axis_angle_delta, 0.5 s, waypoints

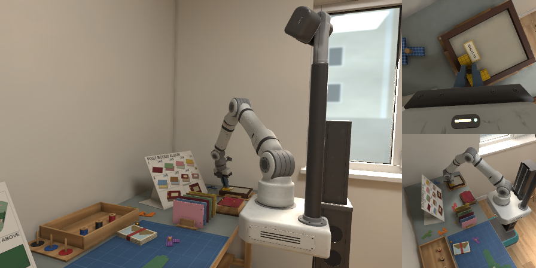R 414 -496 863, -16 -33 -93, -93 36 3, 12. Camera -40 1089 1277, 37 -93 -6, -93 -37 3

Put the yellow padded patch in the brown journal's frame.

position: 0.0 0.1 -0.7; rotation: -0.51 0.28 -0.81 0.2; gripper: 0.0
